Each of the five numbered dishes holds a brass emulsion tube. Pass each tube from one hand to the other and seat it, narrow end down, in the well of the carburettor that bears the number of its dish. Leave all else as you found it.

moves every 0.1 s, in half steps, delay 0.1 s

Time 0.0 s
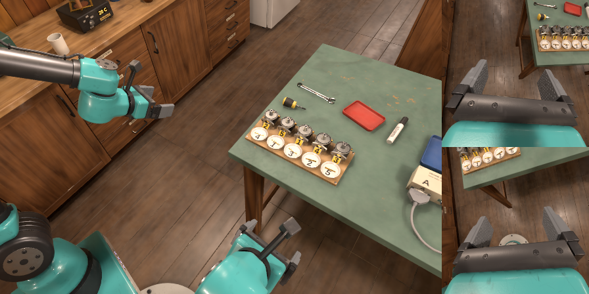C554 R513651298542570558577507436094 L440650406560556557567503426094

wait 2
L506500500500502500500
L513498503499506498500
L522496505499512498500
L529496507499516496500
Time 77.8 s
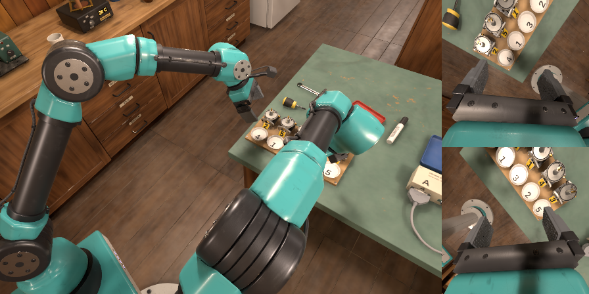C554 R552669367482589542592500540094 L511669410544589489475500403093

hold
hold
hold
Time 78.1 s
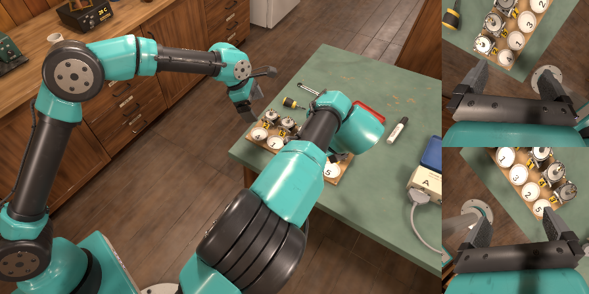C554 R552669367482589542592500540094 L511669410544589489475500403093

done
